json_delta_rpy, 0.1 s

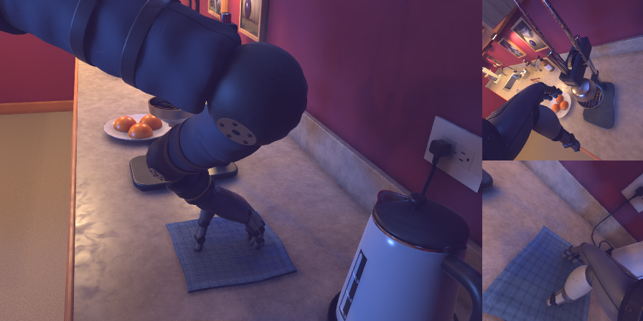R 366 -391 930, 1 -1 -100, 71 -70 1, 90, tips 15 -6 125, 21 99 125, 4 100 125, -12 100 122, -28 99 105. L 470 -87 1268, 0 0 -100, -100 0 0, 96, tips 15 12 123, 21 -106 124, 4 -106 125, -13 -107 122, -28 -104 102. Camera -221 -685 1431, 81 38 -45, 45 -89 6

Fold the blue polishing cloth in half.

{"right": {"position": {"x": 1.4, "y": -2.4, "z": 9.8}, "grip": 0.91, "thumb": {"thumb_x": -1.0, "thumb_y": 2.3, "thumb_z": -1.1}, "index": {"index_x": 0.0, "index_y": -2.9, "index_z": 0.0}, "middle": {"middle_x": 0.0, "middle_y": -3.7, "middle_z": -0.1}, "ring": {"ring_x": 0.0, "ring_y": -2.8, "ring_z": 0.0}, "little": {"little_x": 0.0, "little_y": -10.0, "little_z": 4.0}}}
